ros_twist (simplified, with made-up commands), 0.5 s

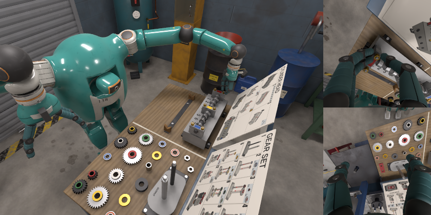R 417 -319 1206, 0 0 -100, 0 100 0, 126, tips 0 -75 146, 12 74 147, -12 74 147. L 546 499 979, 0 -1 -100, 72 -69 1, 15, tips 0 16 145, 12 -16 147, -12 -16 147. Base. Camera 845 -343 1629, -49 52 -70, 72 69 1

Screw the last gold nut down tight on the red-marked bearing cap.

right_twist: {linear: {x: 0.000, y: 0.000, z: 0.000}, angular: {x: 0.00, y: 0.00, z: 0.00}}
right_gripper: {position: 0.126}
right_thumb: {thumb_x: 0.000, thumb_y: 0.000, thumb_z: 0.000}
right_index: {index_x: 0.000, index_y: 0.000, index_z: 0.000}
right_middle: {middle_x: 0.000, middle_y: 0.000, middle_z: 0.000}
left_twist: {linear: {x: 0.002, y: -0.004, z: -0.005}, angular: {x: 0.00, y: 0.00, z: -0.41}}
left_gripper: {position: 0.006}
left_thumb: {thumb_x: 0.000, thumb_y: 0.003, thumb_z: 0.000}
left_index: {index_x: 0.000, index_y: 0.013, index_z: 0.000}
left_middle: {middle_x: 0.000, middle_y: 0.001, middle_z: 0.000}
cmd_vel: {linear: {x: 0.000, y: 0.000}, angular: {z: 0.000}}
